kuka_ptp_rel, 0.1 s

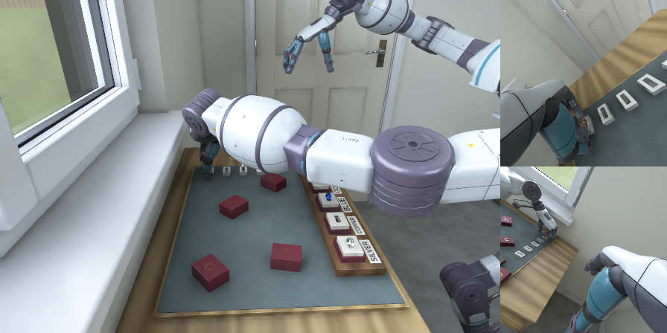R joints 81 99 -22 118 -89 74 -154, 589 -512 264, 0 0 -100, 100 0 0, 119, tips 21 -14 152, 30 130 154, 6 130 155. L joints 117 -1 -74 45 96 -60 -53, 935 -246 25, 17 -7 -98, -4 100 -8, 7, tips 24 -38 133, 26 -76 136, 9 -54 93. Torso joints 273. Base. Camera 843 619 452, -4 -90 -44, -100 5 -1

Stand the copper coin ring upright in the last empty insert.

R: PTP_REL {A1 0.02, A2 0.05, A3 -0.04, A4 0.00, A5 0.03, A6 -0.05, A7 -0.02}
L: GRIP(4.4)
L: SET_thumb({thumb_x 0.0, thumb_y -1.4, thumb_z 0.0})
L: SET_index({index_x 0.3, index_y 1.7, index_z 0.0})
L: SET_middle({middle_x 0.0, middle_y 0.0, middle_z -2.1})
